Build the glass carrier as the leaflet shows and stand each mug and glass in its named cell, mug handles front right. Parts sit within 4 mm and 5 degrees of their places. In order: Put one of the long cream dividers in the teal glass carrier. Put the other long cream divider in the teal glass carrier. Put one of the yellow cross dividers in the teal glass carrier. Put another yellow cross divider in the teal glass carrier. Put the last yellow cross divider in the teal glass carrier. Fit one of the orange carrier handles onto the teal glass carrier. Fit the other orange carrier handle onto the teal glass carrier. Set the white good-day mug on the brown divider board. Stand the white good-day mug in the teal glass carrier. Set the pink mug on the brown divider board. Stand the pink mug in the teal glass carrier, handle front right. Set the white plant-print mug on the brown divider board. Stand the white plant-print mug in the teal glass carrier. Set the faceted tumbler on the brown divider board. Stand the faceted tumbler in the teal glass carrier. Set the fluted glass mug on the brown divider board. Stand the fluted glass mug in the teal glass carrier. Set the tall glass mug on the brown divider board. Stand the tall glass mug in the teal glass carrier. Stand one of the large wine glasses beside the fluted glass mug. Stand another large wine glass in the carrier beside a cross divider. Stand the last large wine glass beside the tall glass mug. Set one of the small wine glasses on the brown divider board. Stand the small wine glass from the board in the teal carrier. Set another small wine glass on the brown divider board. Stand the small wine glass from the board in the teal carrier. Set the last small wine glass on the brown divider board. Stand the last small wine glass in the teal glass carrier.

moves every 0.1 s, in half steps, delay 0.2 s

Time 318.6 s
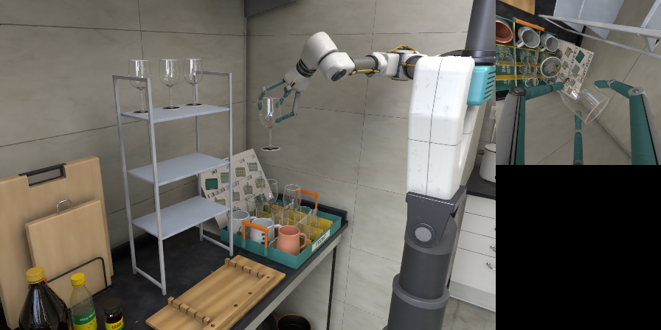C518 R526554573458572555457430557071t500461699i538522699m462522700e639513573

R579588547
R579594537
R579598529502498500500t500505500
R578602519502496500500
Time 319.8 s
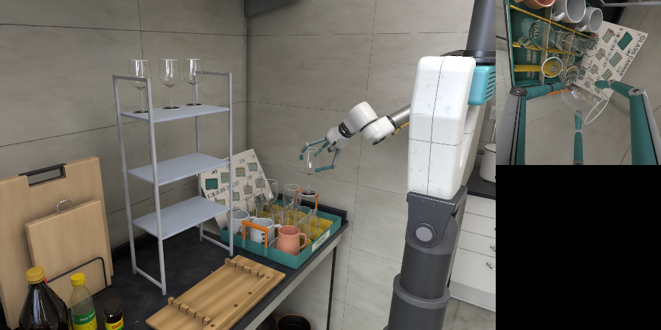C518 R567607589456571555456429555071t500462699i538522699m462522699e683524560

R520604499t500504499i483497497
R505578497
R501552496e480512511
R499524496
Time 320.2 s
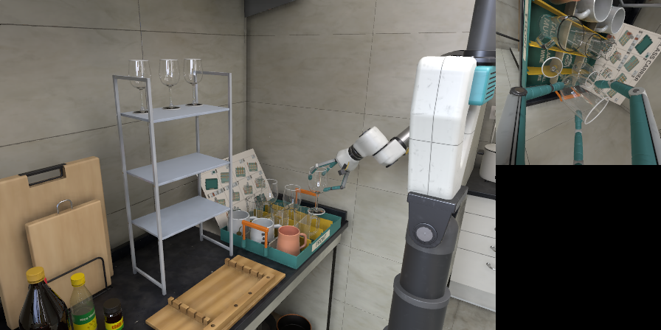C518 R574629590454570554454429554071t500462699i538522699m462522699e682528560

Rt500504500
hold
hold
hold
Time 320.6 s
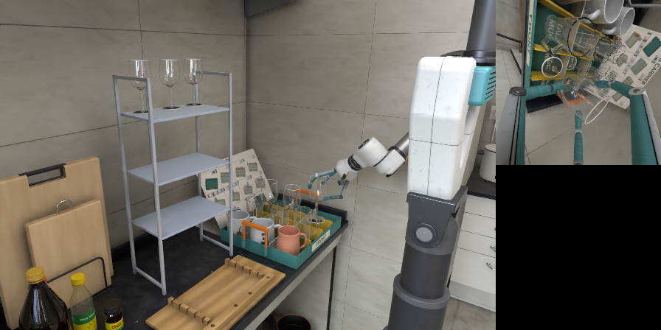C518 R574632590454570554455429554071t500462699i538522699m462522699e679529561

hold
hold
R500494498
hold
R500494498
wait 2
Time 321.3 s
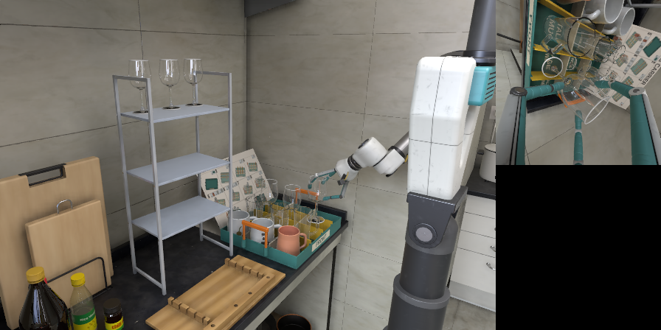C518 R574632590454571554454429554071t500462699i538522699m462522699e679529561

R503510495501500504500
R506524492503500505500
R506540492
R503546495
R499550496
